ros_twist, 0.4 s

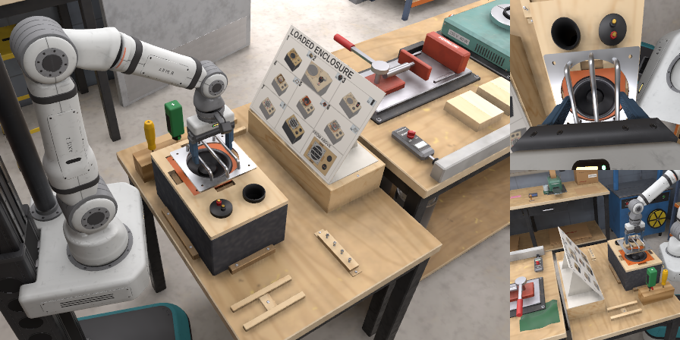R 375 112 250, 0 -1 -100, -94 -35 0, 88. Base. Camera 249 -859 1143, 17 69 -70, 98 -22 2

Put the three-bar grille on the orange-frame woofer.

twist: {linear: {x: -0.023, y: 0.074, z: -0.083}, angular: {x: 0.00, y: 0.00, z: 0.00}}
gripper: {position: 0.076}
cmd_vel: {linear: {x: 0.000, y: 0.000}, angular: {z: 0.000}}
